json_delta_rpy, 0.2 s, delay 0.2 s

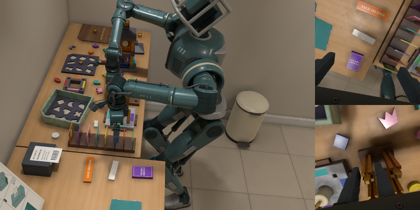R 415 -54 88, 1 0 -100, -18 -98 0, 26. L 426 385 258, 0 0 -100, 0 -100 0, 110. Base. Camera 509 1291 1223, -19 -72 -67, -98 15 12

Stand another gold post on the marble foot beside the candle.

{"right": {"grip": 0.00}}
